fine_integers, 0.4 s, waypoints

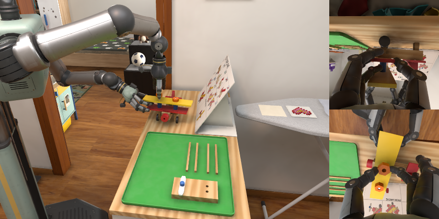R 597 -7 154, -3 0 -100, 29 96 -1, 23, tips 0 -21 144, 23 78 144, 0 20 146, -23 77 145. L 551 24 79, 71 -49 -51, 56 83 -1, 48, tips 0 30 145, 23 -10 143, 0 -35 147, -23 -9 143. Base. Camera 289 -1081 659, 26 84 -47, 95 -30 -1
59728,-730,15402,-4538,-30811,93,2328,0,-2139,14439,2303,7823,14438,0,1959,14568,-2303,7749,14528,55136,2425,7875,6243,20275,-3649,4771,0,3031,14499,2303,-987,14344,0,-3511,14714,-2303,-936,14295,0,0,0

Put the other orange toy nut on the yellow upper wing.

59703,-780,14599,-4541,-30816,92,878,0,-1420,14170,2303,7831,14431,0,881,14222,-2303,7740,14535,55131,2424,7902,6265,20266,-3664,3294,0,1062,13919,2303,-1062,14352,0,-623,13871,-2303,-915,14293,-2,7,3
